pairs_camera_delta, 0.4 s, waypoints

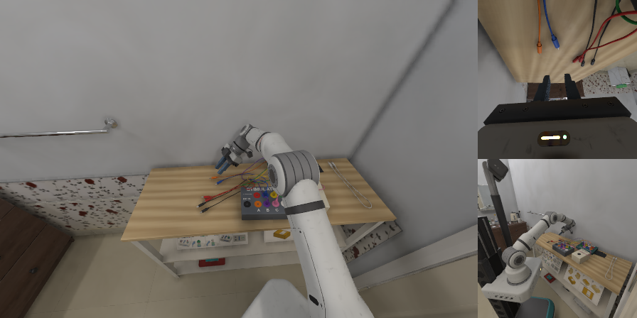R -95 50 769, -64 72 26, 42 62 -66, 27. Base. Head 46 43. Camera 663, 0 -73 -68

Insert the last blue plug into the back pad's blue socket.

position x=-1 y=+64 z=+58 rotation rx=+0.1 ry=-0.5 rz=-0.6
